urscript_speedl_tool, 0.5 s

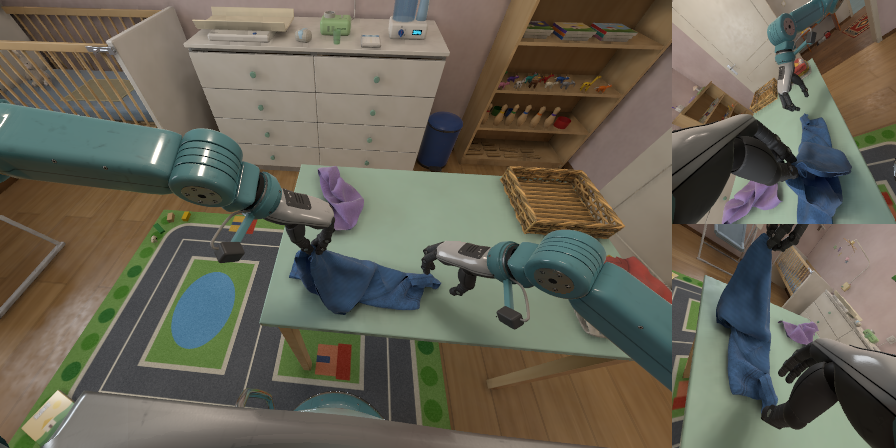R 218 490 237, 0 100 0, -63 0 77, 47, tips 15 16 125, 21 78 125, 4 78 125. L -39 387 249, 2 100 0, -95 1 -33, 0, tips 15 -39 125, 22 -53 126, 5 -50 125. Base. Camera 1375, 0 79 61, 100 0 0

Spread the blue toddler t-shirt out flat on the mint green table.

speedl(in_tool([0.000, 0.000, 0.000, 0.00, 0.00, 0.00]), a=5) # right
rq_move(128) # right
set_thumb([0.000, 0.000, 0.000]) # right
set_index([0.000, 0.000, 0.000]) # right
set_middle([0.000, 0.000, 0.000]) # right
speedl(in_tool([-0.014, -0.023, -0.103, 0.14, 0.06, 0.04]), a=5) # left
rq_move(255) # left
set_thumb([0.000, 0.000, 0.000]) # left
set_index([0.000, 0.000, 0.000]) # left
set_middle([0.000, 0.000, 0.000]) # left
set_base([0.000, 0.000, 0.000])
